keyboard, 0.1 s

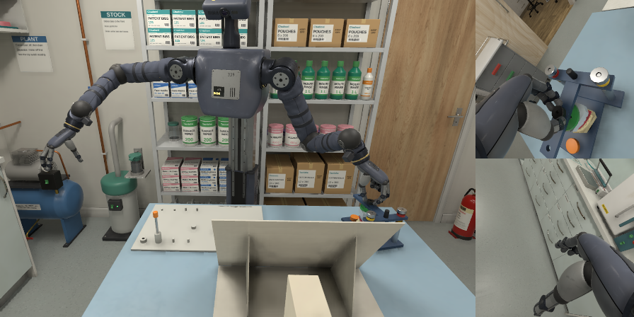R -676 430 1023, 0 100 0, -70 0 -71, 96, tips 15 -12 123, 21 106 124, 4 106 125, -13 107 122, -28 104 102. L 459 480 846, -1 100 2, -86 -2 51, 17, tips 16 -31 124, 24 -63 125, 6 -63 124, -10 -40 61, -21 -40 55. Base. Camera 615, 0 37 93, 100 -1 0

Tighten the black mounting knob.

L> f1 w1 e11 x15
